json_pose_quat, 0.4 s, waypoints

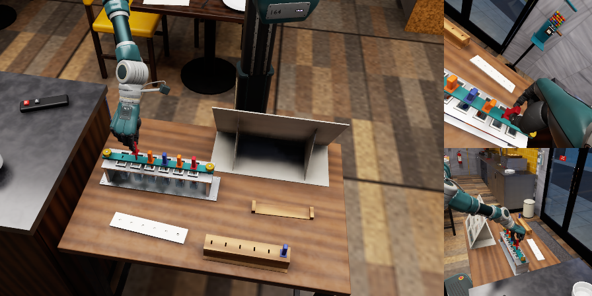R 332 -500 177, 1 -1 -100, 94 -35 1, 4, tips 16 33 124, 16 59 126, 7 45 62, -10 43 55, -22 42 51. Base. Camera 1171 -408 1099, -64 14 -75, 18 98 4
{"arm": {"position": [0.332, -0.500, 0.177], "rotation": [0.005, 0.822, 0.569, 0.000], "gripper": 0.004, "thumb": [0.016, 0.033, 0.124], "index": [0.016, 0.059, 0.126], "middle": [0.007, 0.045, 0.062], "ring": [-0.010, 0.043, 0.055], "little": [-0.022, 0.042, 0.051]}, "base": [0.000, 0.000, 0.000]}

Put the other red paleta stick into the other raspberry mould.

{"arm": {"position": [0.332, -0.500, 0.146], "gripper": 0.000, "thumb": [0.017, 0.044, 0.121], "index": [0.017, 0.047, 0.121], "middle": [0.006, 0.044, 0.063], "ring": [-0.010, 0.042, 0.056]}}
